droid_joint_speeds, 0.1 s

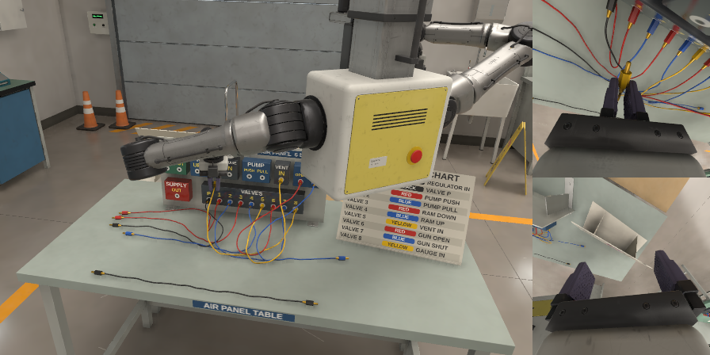R joints 8 114 8 127 119 -88 37, 326 -402 525, 0 0 -100, 0 -100 0, 94. L joints 59 55 -79 111 66 -80 35, 465 267 191, 6 -3 -100, -37 -93 0, 13. Torso joints 524. Base. Camera -764 652 828, 82 -39 -43, -42 -91 3

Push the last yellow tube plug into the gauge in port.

[0.00, 0.00, 0.01, 0.01, 0.01, 0.00, 0.01, 0.00, 0.26, -0.28, -0.23, -0.17, 0.12, 0.04, -0.37, 1.00, -0.003, 0.000, 0.000, 0.00]
